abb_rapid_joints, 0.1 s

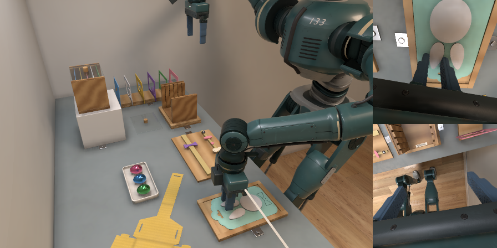R joints -28 133 44 111 -53 84 -135, 389 -245 304, 0 0 -100, 0 -100 0, 110. L joints 83 47 -101 80 -92 73 23, 528 297 23, 1 0 -100, 18 98 0, 21. Torso joints 370. Base. Camera 803 723 575, -30 -79 -53, -93 36 -1
T_ROB_R: MoveAbsJ [-27.8,133.0,44.0,111.0,-52.6,83.6,-134.8], vmax, fine, tool0;
T_ROB_R: g_MoveTo 110.0;
T_ROB_L: MoveAbsJ [83.3,46.6,-100.7,79.6,-92.1,73.5,23.4], vmax, fine, tool0;
T_ROB_L: g_MoveTo 20.7;
Set_torso [369.5];
Set_base [0.0,0.0,0.0];

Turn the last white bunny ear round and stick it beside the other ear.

T_ROB_L: MoveAbsJ [83.2,46.7,-100.7,79.7,-92.2,73.4,23.3], vmax, fine, tool0;
T_ROB_L: g_MoveTo 30.7;
